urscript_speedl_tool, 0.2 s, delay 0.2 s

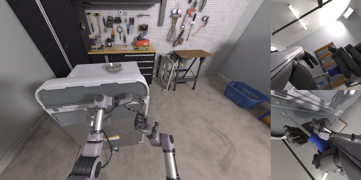R 37 404 295, 1 -99 12, -96 3 27, 0, tips 23 62 110, 22 42 65, 5 41 64, -11 36 61, -27 36 54. L 26 458 375, 81 58 -8, -59 80 -13, 57, tips 15 -10 124, 24 -83 126, 5 -83 125, -14 -83 122, -36 -83 109. Base. Head 0 40. Camera 1385, 0 64 77, 100 0 0

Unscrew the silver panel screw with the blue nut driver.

speedl(in_tool([0.031, -0.053, 0.017, 0.19, 0.37, 0.15]), a=5) # right
rq_move(255) # right
set_thumb([0.000, 0.000, 0.000]) # right
set_index([0.000, 0.000, 0.000]) # right
set_middle([0.000, 0.000, 0.000]) # right
set_ring([0.000, 0.000, 0.000]) # right
set_little([0.000, 0.000, 0.000]) # right
speedl(in_tool([-0.019, 0.019, 0.001, 0.52, -0.21, 0.07]), a=5) # left
rq_move(103) # left
set_thumb([0.000, 0.000, 0.000]) # left
set_index([0.000, 0.000, 0.000]) # left
set_middle([0.000, 0.000, 0.000]) # left
set_ring([0.000, 0.000, 0.000]) # left
set_little([0.000, 0.000, 0.000]) # left
set_base([0.000, 0.000, 0.00])
set_head([0.00, 0.00])
